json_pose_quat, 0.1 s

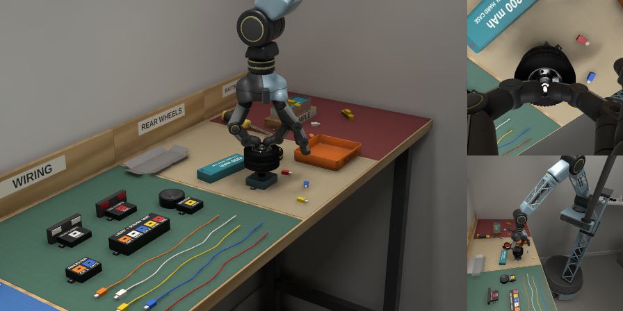R 286 651 97, 0 -1 -100, 1 -100 1, 4, tips 0 -14 158, 30 95 176, 0 13 161, -30 95 176. Base. Camera -1209 875 712, 92 -10 -39, -11 -99 -2
{"arm": {"position": [0.286, 0.651, 0.097], "rotation": [0.003, 1.000, 0.006, -0.001], "gripper": 0.004, "thumb": [0.000, -0.014, 0.158], "index": [0.030, 0.095, 0.176], "middle": [0.000, 0.013, 0.161], "ring": [-0.030, 0.095, 0.176]}, "base": [0.000, 0.000, 0.000]}

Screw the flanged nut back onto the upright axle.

{"arm": {"gripper": 0.010, "thumb": [0.000, -0.018, 0.158], "middle": [0.000, 0.015, 0.161]}}
